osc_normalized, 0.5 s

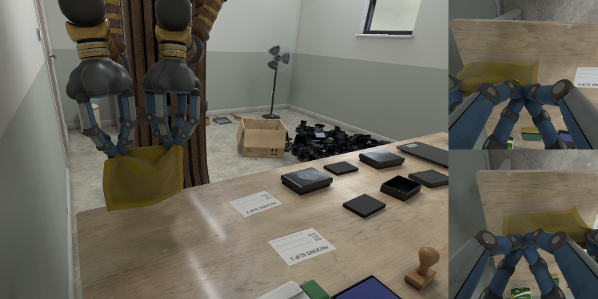R 551 -318 1065, 18 9 -98, 69 70 19, 5, tips 0 -12 178, 13 0 179, -1 12 180, -15 1 178. L 550 -195 1065, 19 -11 -98, -70 68 -21, 1, tips 0 12 177, 11 0 179, 0 -8 179, -15 1 177. Camera 1145 -380 1297, -81 45 -38, 47 88 4

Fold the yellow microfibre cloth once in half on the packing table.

[-0.166, -0.002, -0.015, 0.002, -0.004, -0.010, 1.00, 0.000, 0.000, 0.000, 0.000, 0.000, 0.000, 0.000, 0.000, 0.000, 0.000, 0.000, 0.000, -0.166, -0.006, -0.011, -0.001, -0.018, -0.014, 1.00, 0.000, 0.000, 0.000, 0.000, 0.000, 0.000, 0.000, 0.000, 0.000, 0.000, 0.000, 0.000]
